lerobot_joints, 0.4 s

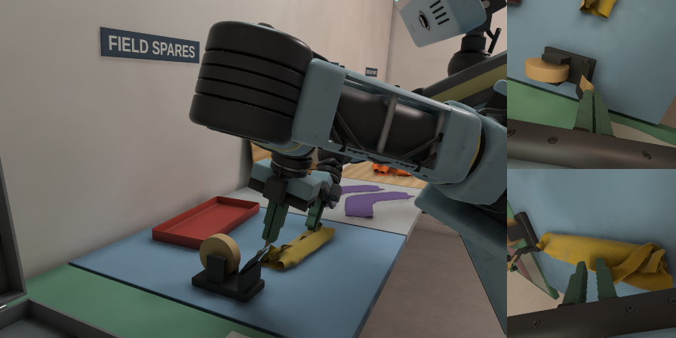R joints 118 52 -108 119 -77 37 -124, 431 -94 850, 0 66 -75, 0 -75 -66, 14. L joints 144 54 -112 139 86 -76 -4, 392 208 929, 22 0 -97, -97 -1 -22, 1. Torso joints 377. Base. Camera 77 844 1199, 48 -85 -21, -87 -49 4
{"right_j1.pos": 118.3, "right_j2.pos": 51.6, "right_j3.pos": -107.7, "right_j4.pos": 119.3, "right_j5.pos": -77.1, "right_j6.pos": 37.3, "right_j7.pos": -124.4, "right_grip.pos": 13, "left_j1.pos": 144.3, "left_j2.pos": 53.7, "left_j3.pos": -111.9, "left_j4.pos": 139.3, "left_j5.pos": 85.5, "left_j6.pos": -76.5, "left_j7.pos": -4.5, "left_grip.pos": 1, "t1.pos": 376.6, "forward.pos": 0.0, "left.pos": 0.0, "turn_left.pos": 0.0}

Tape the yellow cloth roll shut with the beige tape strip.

{"right_j1.pos": 118.3, "right_j2.pos": 51.6, "right_j3.pos": -107.7, "right_j4.pos": 119.3, "right_j5.pos": -77.2, "right_j6.pos": 37.3, "right_j7.pos": -124.4, "right_grip.pos": 13, "left_j1.pos": 144.1, "left_j2.pos": 49.9, "left_j3.pos": -112.2, "left_j4.pos": 126.6, "left_j5.pos": 97.9, "left_j6.pos": -77.3, "left_j7.pos": -16.0, "left_grip.pos": 0, "t1.pos": 376.6, "forward.pos": 0.1, "left.pos": 0.0, "turn_left.pos": 0.0}
